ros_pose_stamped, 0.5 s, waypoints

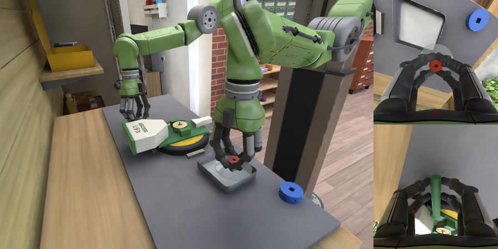R 662 -234 67, 9 18 -98, -90 -42 -16, 16, tips 18 -16 146, 18 16 146, -18 17 146, -18 -16 146. L 612 204 127, 0 -1 -100, -26 97 -1, 0, tips 19 5 146, 18 -6 146, -18 -7 146, -18 7 146. Base. Camera 893 444 411, -49 -73 -48, -82 57 -3
right_pose: {position: {x: 0.6619, y: -0.2336, z: 0.0669}, orientation: {x: -0.842, y: 0.531, z: 0.010, w: 0.098}}
right_gripper: {position: 0.0163}
right_thumb: {thumb_x: 0.0184, thumb_y: -0.0160, thumb_z: 0.1463}
right_index: {index_x: 0.0184, index_y: 0.0163, index_z: 0.1461}
right_middle: {middle_x: -0.0184, middle_y: 0.0167, middle_z: 0.1462}
right_ring: {ring_x: -0.0184, ring_y: -0.0164, ring_z: 0.1461}
left_pose: {position: {x: 0.6120, y: 0.2042, z: 0.1270}, orientation: {x: -0.129, y: 0.992, z: -0.005, w: 0.001}}
left_gripper: {position: 0.0000}
left_thumb: {thumb_x: 0.0192, thumb_y: 0.0053, thumb_z: 0.1457}
left_index: {index_x: 0.0184, index_y: -0.0058, index_z: 0.1458}
left_middle: {middle_x: -0.0184, middle_y: -0.0067, middle_z: 0.1457}
left_ring: {ring_x: -0.0184, ring_y: 0.0066, ring_z: 0.1460}
base: {forward: 0.0000, left: 0.0000, turn_left: 0.000}

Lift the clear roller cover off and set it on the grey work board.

right_pose: {position: {x: 0.6620, y: -0.2334, z: 0.0685}, orientation: {x: -0.842, y: 0.530, z: 0.009, w: 0.098}}
right_gripper: {position: 0.0018}
right_thumb: {thumb_x: 0.0184, thumb_y: -0.0072, thumb_z: 0.1430}
right_index: {index_x: 0.0184, index_y: 0.0024, index_z: 0.1402}
right_middle: {middle_x: -0.0184, middle_y: 0.0047, middle_z: 0.1420}
right_ring: {ring_x: -0.0184, ring_y: -0.0033, ring_z: 0.1412}
left_pose: {position: {x: 0.6240, y: 0.2805, z: 0.0517}, orientation: {x: 0.020, y: 1.000, z: 0.000, w: 0.000}}
left_thumb: {thumb_x: 0.0182, thumb_y: -0.0016, thumb_z: 0.1426}
left_index: {index_x: 0.0184, index_y: 0.0051, index_z: 0.1407}
left_middle: {middle_x: -0.0184, middle_y: 0.0042, middle_z: 0.1407}
left_ring: {ring_x: -0.0184, ring_y: -0.0057, ring_z: 0.1405}
base: {forward: 0.0002, left: -0.0001, turn_left: 0.000}
